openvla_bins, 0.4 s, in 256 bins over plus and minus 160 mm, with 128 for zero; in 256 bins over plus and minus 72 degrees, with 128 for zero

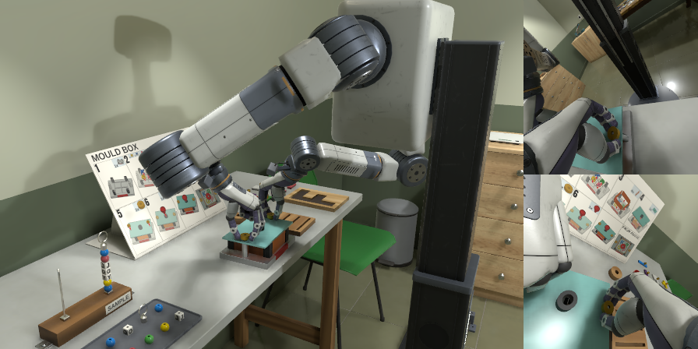R 29 112 1312, -1 95 30, -69 -22 69, 20, tips 17 29 124, 25 64 126, 6 64 126, -10 43 56, -22 42 51. L -44 153 1179, -1 96 29, -100 -1 0, 21, tips 15 -29 124, 24 -65 126, 6 -64 125, -10 -42 56, -22 -41 51. Base. Camera 574, 1 -95 -30

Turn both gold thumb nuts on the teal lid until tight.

128 128 128 129 51 104 78 128 126 128 127 131 127 128 132 128 128 126 134 128 126 132 128 128 128 128 51 104 75 128 129 128 128 126 128 128 126 128 128 129 130 128 129 131 128 128 128
